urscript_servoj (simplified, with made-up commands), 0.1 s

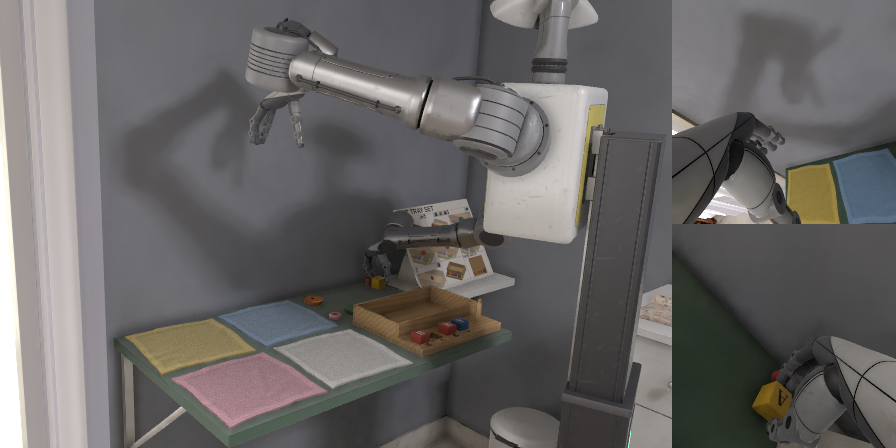R joints 21 34 -12 59 9 -48 26, 653 -593 41, -8 -23 -97, 94 -33 0, 46, tips 14 20 134, 26 82 135, 7 82 135, -11 43 71. L joints 98 38 -68 83 -112 85 -114, 675 -17 528, 0 0 -100, -100 0 0, 104, tips 9 10 133, 25 -112 135, 6 -113 135, -11 -113 131. Torso joints 887. Base. Camera -195 1266 669, 47 -86 -22, -87 -49 4
right: servoj([0.3603, 0.5897, -0.2070, 1.0363, 0.1514, -0.8400, 0.4530])
right: rq_move(143)
right: set_thumb([0.014, 0.020, 0.134])
right: set_index([0.026, 0.082, 0.135])
right: set_middle([0.007, 0.082, 0.135])
right: set_ring([-0.011, 0.043, 0.071])
left: servoj([1.7049, 0.6561, -1.1813, 1.4526, -1.9571, 1.4790, -1.9874])
left: rq_move(0)
left: set_thumb([0.009, 0.010, 0.133])
left: set_index([0.025, -0.112, 0.135])
left: set_middle([0.006, -0.113, 0.135])
left: set_ring([-0.011, -0.113, 0.131])
set_torso([0.887])
set_base([0.000, 0.000, 0.0000])

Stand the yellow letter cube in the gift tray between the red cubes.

right: servoj([0.3656, 0.5831, -0.2099, 1.0108, 0.1449, -0.8187, 0.4559])
set_base([0.000, 0.000, -0.0002])
